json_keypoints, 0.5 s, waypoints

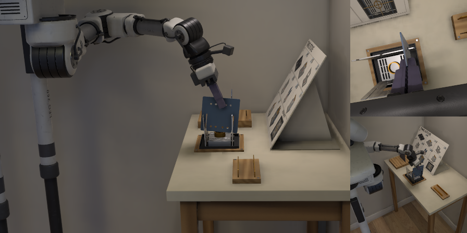R 647 195 135, 39 4 -92, 12 -99 1, 2. Base. Camera 893 -1410 495, -23 95 -24, 97 22 -5
{"arm": {"points": [600.7, 189.9, 246.0, 645.8, 205.6, 135.3, 648.4, 184.1, 135.5]}, "base": [0.0, 0.0, 0.000]}

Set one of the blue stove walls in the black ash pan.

{"arm": {"points": [583.5, 188.0, 233.2, 638.9, 203.8, 127.5, 641.3, 183.9, 127.7]}, "base": [0.0, -0.3, 0.000]}
